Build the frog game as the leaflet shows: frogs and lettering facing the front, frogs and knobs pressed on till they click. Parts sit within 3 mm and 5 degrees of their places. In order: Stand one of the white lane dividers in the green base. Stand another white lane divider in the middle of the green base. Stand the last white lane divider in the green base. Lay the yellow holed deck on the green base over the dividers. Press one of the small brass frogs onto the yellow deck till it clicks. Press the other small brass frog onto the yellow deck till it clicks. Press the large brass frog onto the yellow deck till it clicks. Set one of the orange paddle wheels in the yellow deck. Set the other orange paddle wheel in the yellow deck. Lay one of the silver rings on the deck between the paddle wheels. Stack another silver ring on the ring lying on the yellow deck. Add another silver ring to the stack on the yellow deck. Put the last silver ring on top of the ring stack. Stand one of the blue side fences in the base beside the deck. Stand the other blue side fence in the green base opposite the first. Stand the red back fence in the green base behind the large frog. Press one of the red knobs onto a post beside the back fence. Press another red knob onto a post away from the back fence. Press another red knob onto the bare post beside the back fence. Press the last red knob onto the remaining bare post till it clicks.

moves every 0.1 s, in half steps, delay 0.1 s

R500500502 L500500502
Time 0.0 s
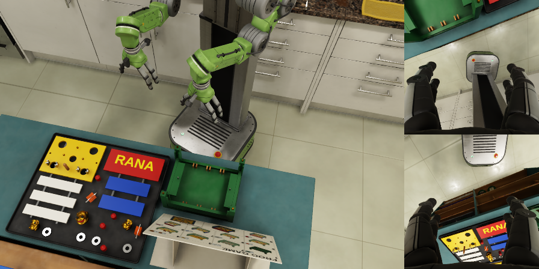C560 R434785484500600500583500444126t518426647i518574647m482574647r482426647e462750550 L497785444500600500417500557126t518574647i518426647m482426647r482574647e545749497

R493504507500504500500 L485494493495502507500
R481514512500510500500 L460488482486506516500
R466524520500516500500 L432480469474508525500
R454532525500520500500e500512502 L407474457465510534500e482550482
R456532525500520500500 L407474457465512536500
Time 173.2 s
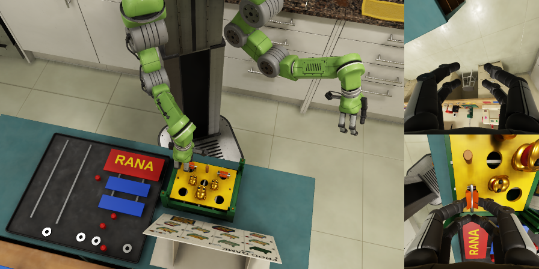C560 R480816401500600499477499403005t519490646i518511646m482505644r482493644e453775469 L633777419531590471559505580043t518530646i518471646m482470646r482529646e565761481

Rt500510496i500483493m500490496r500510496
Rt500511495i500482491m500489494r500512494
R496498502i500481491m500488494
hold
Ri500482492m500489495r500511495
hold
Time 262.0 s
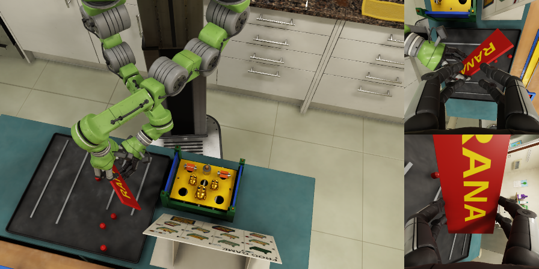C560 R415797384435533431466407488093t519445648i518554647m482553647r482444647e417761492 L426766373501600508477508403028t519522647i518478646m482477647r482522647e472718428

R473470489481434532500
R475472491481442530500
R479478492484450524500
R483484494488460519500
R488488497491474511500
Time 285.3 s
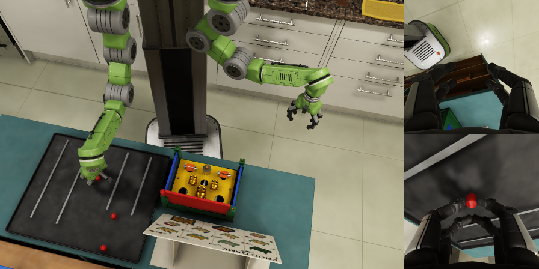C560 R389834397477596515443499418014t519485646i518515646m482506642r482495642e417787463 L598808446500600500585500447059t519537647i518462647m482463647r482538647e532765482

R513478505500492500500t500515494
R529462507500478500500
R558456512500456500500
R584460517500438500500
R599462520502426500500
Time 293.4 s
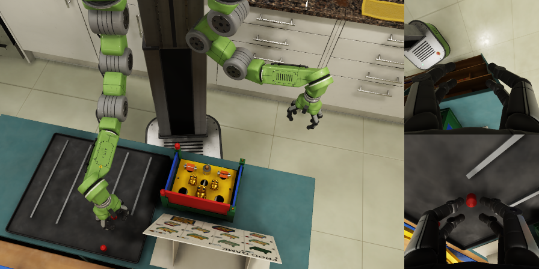C560 R416835353509599489576500565021t519483646i518520647m482518647r482481646e417773437 L598808446500600500585500447059t519537647i518462647m482463647r482538647e532765482

Rt500504499i500493498m500494498r500506498
Rt500510495i500485493m500488494r500513494
Rt500517492i500478489m500480490r500520490
Rt500516493i500479490m500484492r500516492
R500494502t500516493m500488494r500512494
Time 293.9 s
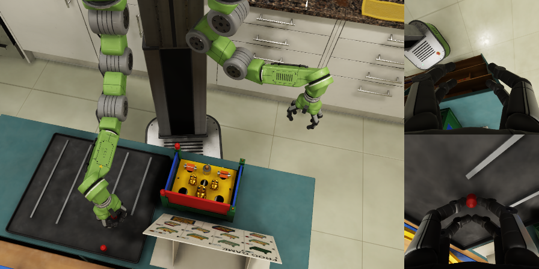C560 R416835353509599489576500565014t519486646i518515646m482506642r482494642e417773437 L598808446500600500585500447059t519537647i518462647m482463647r482538647e532765482

R498476502502504500500i500479491m500488495r500512495
R496452504502512502500
R493428509504534502500
R490412515508554503500
R486402518510564503500
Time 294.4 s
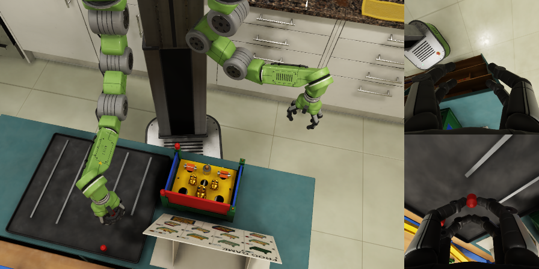C560 R415823354507599490586499551014t519486646i518515646m482505643r482494643e417770437 L598808446500600500585500447059t519537647i518462647m482463647r482538647e532765482

R486398518512568503500
R486402518512566503500
R488410515512560503500
R489428513510548501500
R493450509506534501500
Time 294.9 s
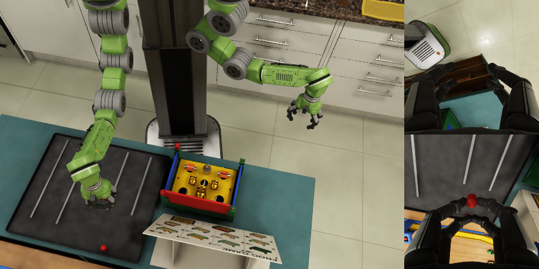C560 R411798358501600497600499496014t519486646i518515646m482505643r482494643e417758433 L598808446500600500585500447059t519537647i518462647m482463647r482538647e532765482

R495474507504518502500
R498490502502506500500
R498498502
hold
B500500501
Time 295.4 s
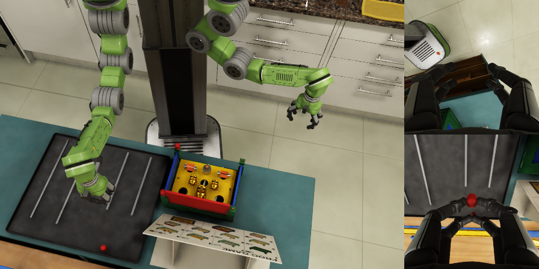C560 R411794359500600500599500484014t519486646i518515646m482505643r482494643e416756432 L598808446500600500585500447059t519537647i518462647m482463647r482538647e532765482

B500500510
B500501527
B500501545
B500502556
B500502561
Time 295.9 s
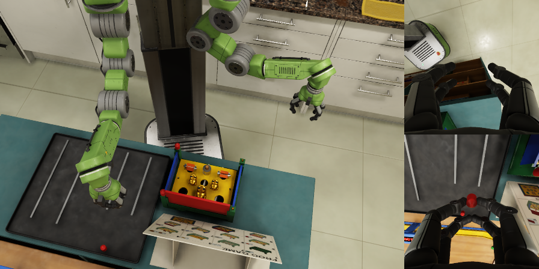C560 R429794353501600500600499496014t519486646i518515646m482505643r482494643e426756427 L604808461500600500591500457059t519537647i518462647m482463647r482538647e535765489

B500502558
B500502549
B500501533
B500501514
hold
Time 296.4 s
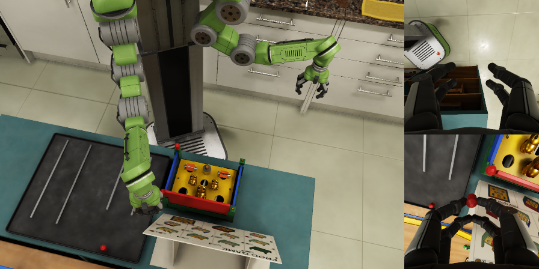C560 R454793349500600500599500511014t519486646i518515646m482505643r482494643e440756421 L611809483500600500596500472059t519537647i518462647m482463647r482538647e538765500

hold
hold
hold
hold
R519484504500492500500
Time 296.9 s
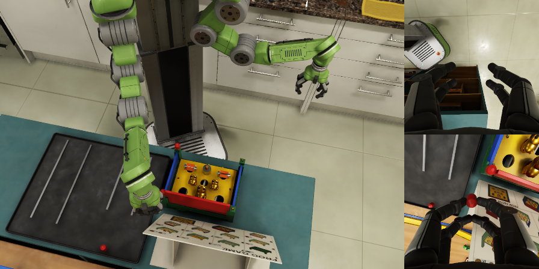C560 R453794349500600500599500510014t519486646i518515646m482505643r482494643e439756421 L611808482500600500596500471059t519537647i518462647m482463647r482538647e538765499

R541474504498480498500e518472500 Le500502500
R577482504496464496500
R609496507496450496500
R628504509493442495500
R630504509493438495500
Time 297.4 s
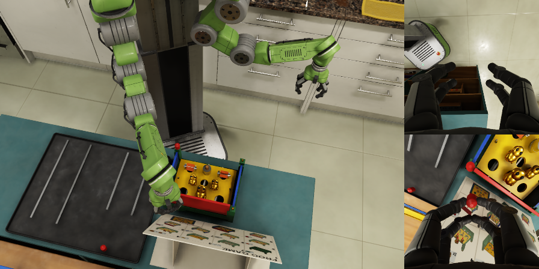C560 R476791350503600497589498545014t519486646i518515646m482505643r482494643e449752421 L611808482500600500596500471059t519537647i518462647m482463647r482538647e538765499

R630504509493438495500
R632504509493438493500
R631504507493438493500
R629504507493438493500
R625506507493440493500
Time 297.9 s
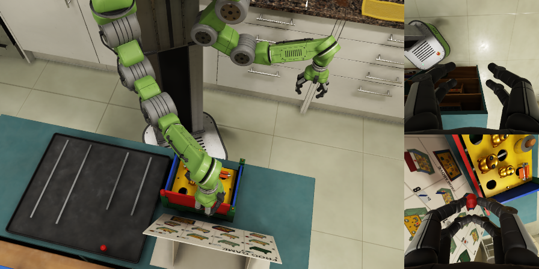C560 R512793351509599496550498586014t519486646i518515646m482505643r482494643e465748417 L611808482500600500596500471059t519537647i518462647m482463647r482538647e538765499

R615514506493446495500
R577528504495464494500
R537540504498482496500
R508532503
R498516500498498496500
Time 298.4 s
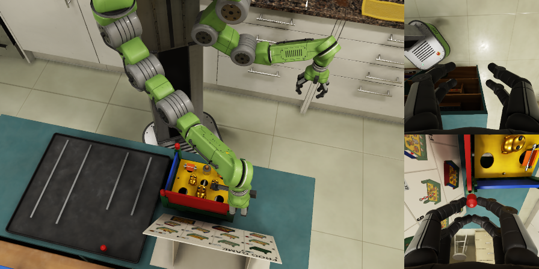C560 R530800352513599497523500597014t519486646i518515646m482505643r482494643e475744415 L611809482500600500596500471059t519537647i518462647m482463647r482538647e538765499

hold
R496502500
hold
hold
hold
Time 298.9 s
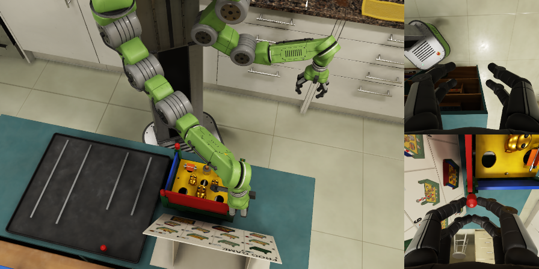C560 R530801352514599496523500597014t519486646i518515646m482505643r482494643e474745415 L611809482500600500596500471059t519537647i518462647m482463647r482538647e538765499

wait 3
R496500502
R494498503
hold
R496498502
hold
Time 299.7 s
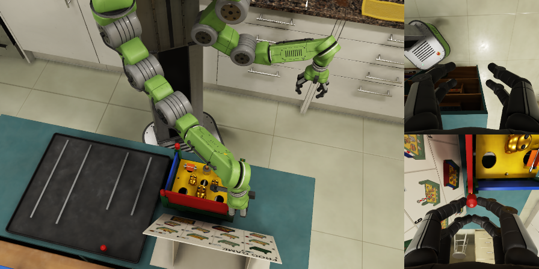C560 R530801352514599496523500597014t519486646i518515646m482505643r482494643e474745416 L611808482500600500596500471059t519537647i518462647m482463647r482538647e538765499

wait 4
R492500501498500504500t500525487i500466481m500476485r500524485
R488504501497500506500t500535478i500454467m500464472r500536472
R490508503496500504500t500535477i500453466m500464471r500536471
R494514503m500464471r500536471
R496520502t500534479i500453467m500465473r500535473
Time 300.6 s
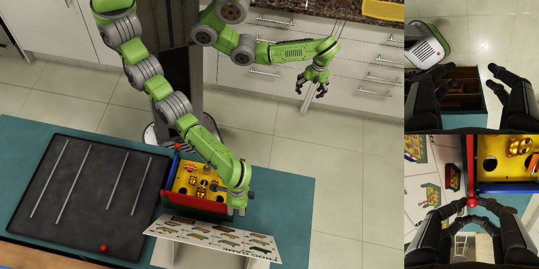C560 R528803352511599495523503597012t519487645i518516646m482504642r482495642e474746416 L611808482500600500596500471059t519537647i518462647m482463647r482538647e538765499

R494524503t500533479
R494526505
R495532507
R495532507i500454468
hold
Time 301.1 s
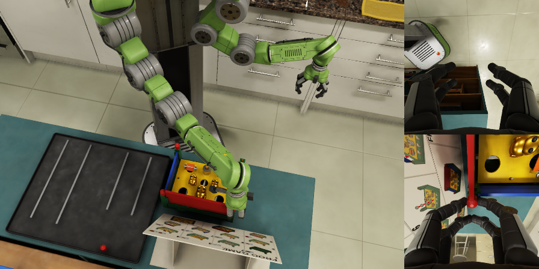C560 R528805352511599493523504597012t519487645i518515645m482504642r482495642e474747416 L611808483500600500596500471059t519537647i518462647m482463647r482538647e538765499

Ri500453467m500464472r500536472
Rt500534478i500453466m500464471r500536471
hold
R494518505
R496506504
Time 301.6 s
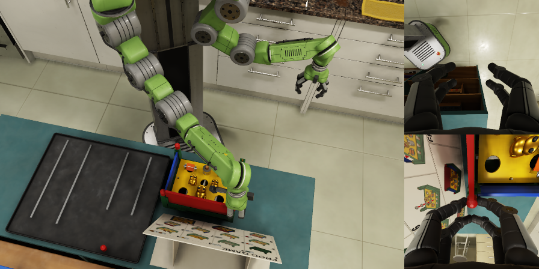C560 R528805352511599494523504597012t519487645i518515645m482504642r482495642e474747416 L611808482500600500596500471059t519537647i518462647m482463647r482538647e538765499

R496498504
R496492504
R496490504
hold
hold
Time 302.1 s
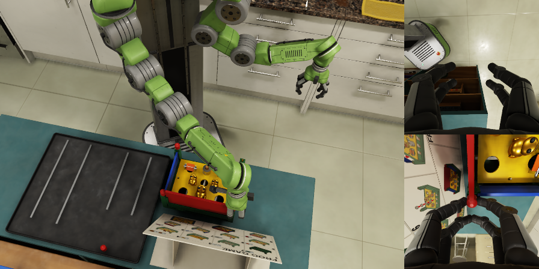C560 R528805352511599495523503597012t519487645i518515645m482504642r482495642e474747417 L611808482500600500596500471059t519537647i518462647m482463647r482538647e538765499

R498494502500500500500t500519491i500472487m500479488r500521488
R498498502t500501500i500499500m500499500r500501500
Rt500499500i500501500m500501500r500499500
R496496502t500499500m500501500r500499500
R498494500t500499499i500501499m500501499r500499499
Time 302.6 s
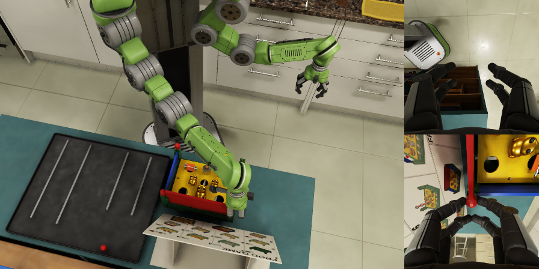C560 R528804352511599495523503597017t519484646i518517646m482507643r482493643e474747416 L611808482500600500596500471059t519537647i518462647m482463647r482538647e538765499

R498488500t500499499i500502499m500502499r500498499
R496466500t500491499i500509500m500513501r500488501
R494440501t500485501i500515501m500520503r500480503
R488410501500498502500t500483501i500518501m500524503r500476503
R478392498500494502500i500511501r500482503
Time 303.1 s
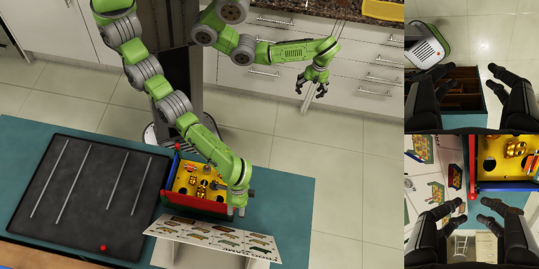C560 R527792352510599495522503597044t519470646i518530646m482524645r482476645e474742416 L611808482500600500596500471059t519537647i518462647m482463647r482538647e538765499

R457388494500488502500m500511501r500489501
R434396489500482504500
R410416485501474506500
R389442481501468508500r500499500
R377470479499466508500
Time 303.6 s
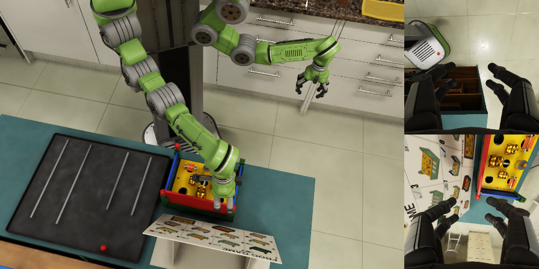C560 R509768348508600496503504600055t519465646i518535647m482535646r482465646e466730414 L611808482500600500596500471059t519537647i518462647m482463647r482538647e538765499

R373492477499464508500
R371508479499462508500
R371518479499464508500
R373524479499464508500
R373524479499464508500
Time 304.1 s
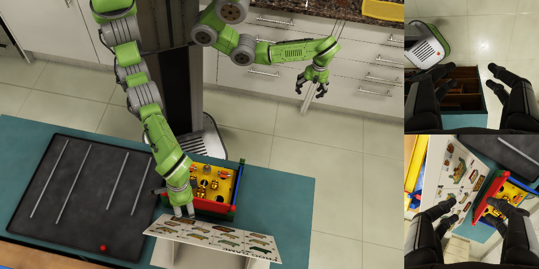C560 R475770342503600496470505595055t519465646i518535647m482535646r482465646e449730415 L611808482500600500596500471059t519537647i518462647m482463647r482538647e538765499

R375524479499464508500e451520493
R375524479499464508500
R377528479499464508500
R379530478497464508500
R381542480497466508500
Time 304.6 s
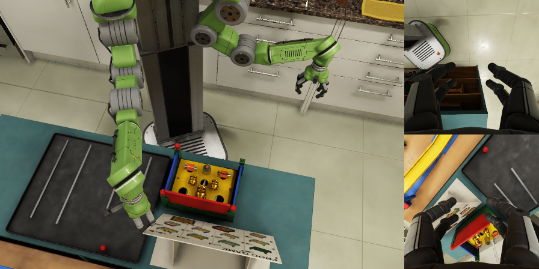C560 R442778336498600495440503580055t519465646i518535647m482535646r482465646e436734414 L611808482500600500596500471059t519537647i518462647m482463647r482538647e538766499

R386552482497468508500
R398570484499470506500
R410584485499474506500
R426598487497478506500
R443608492496484504500
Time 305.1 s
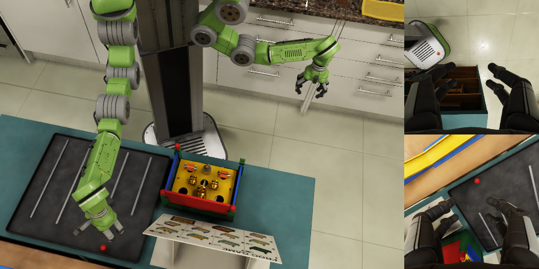C560 R416798331494600493421500561055t519465646i518535647m482535646r482465646e425743413 L610808482500600500596500471059t519537647i518462647m482463647r482538647e538766499

R463614496496490502500
R480610498498494502500
R492590499
R500564500
R502536502
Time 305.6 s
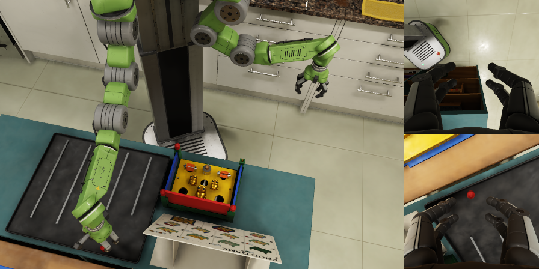C560 R410824330493599492418499557055t519465646i518535647m482535646r482465646e423754412 L610808482500600500596500471059t519537647i518462647m482463647r482538647e538766499

R502514502
R500504502
R500502502
hold
hold
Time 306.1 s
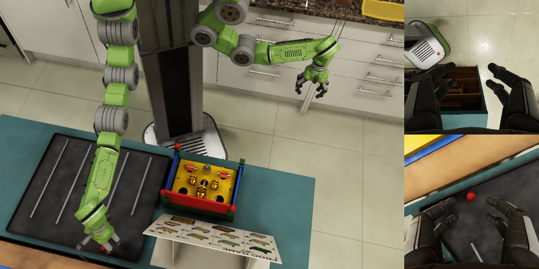C560 R410826330493599492418499557055t519465646i518535647m482535646r482465646e423755412 L610808482500600500596500471059t519537647i518462647m482463647r482538647e538766499

hold
hold
R502498502
R504498504
hold
R500498502
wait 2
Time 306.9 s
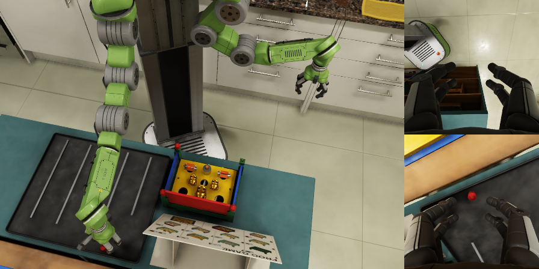C560 R410826330493599492418499557055t519465646i518535647m482535646r482465646e423755412 L610808482500600500596500471059t519537647i518462647m482463647r482538647e538766499

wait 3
R496522502498498498500t499505500i500494500m500495500r500505500
R494546503t499511500i500489500m500489500r500511500
R496546502t500512500i500488500m500488500r500512500
R498528500t500512500i500488500m500488500r500512500
R500516502t500512500i500487500m500488500r500512500
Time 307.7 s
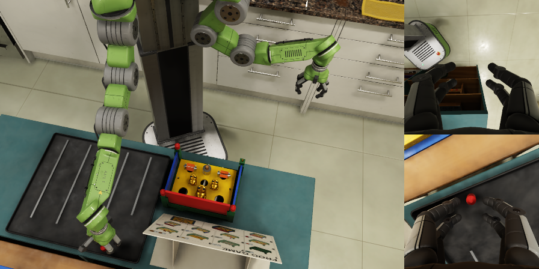C560 R410834330494599491417500556034t518475647i518525647m482525646r482475646e422758411 L610808482500600500596500471059t519537647i518462647m482463647r482538647e538766499

Rt500512500i500487500m500488500r500512500
Rt500502500i500496499m500497500r500503500
Rt500506497i500490495m500491496r500509496
Rt500512494i500481491m500485493r500515493
Rt500516493i500478490m500480491r500520491
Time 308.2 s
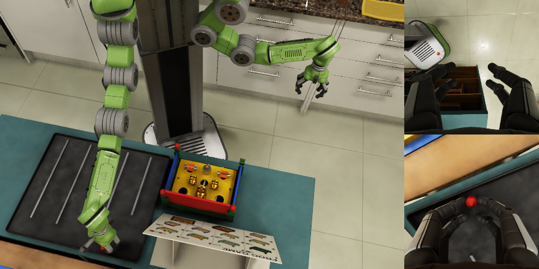C560 R410836330494599491417500556015t518484646i518515646m482512645r482488645e422758411 L610808482500600500596500471059t519537647i518462647m482463647r482538647e538766499

Rm500486494r500514494
R500492502t500516494i500478491m500488495r500512495
R500468502
R502440504t500516493
R513412511500498500500
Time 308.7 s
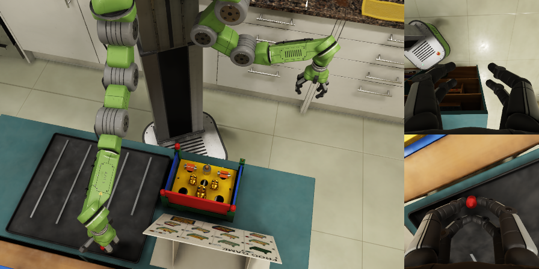C560 R410831330494599490417500556013t518485646i518515646m482506643r482494643e423757413 L610808482500600500596500471059t519537647i518462647m482463647r482538647e538766499

R528392519500496500500
R552392535502492500500
R573406547502490500500
R592430557502488500500
R603448564502486500500
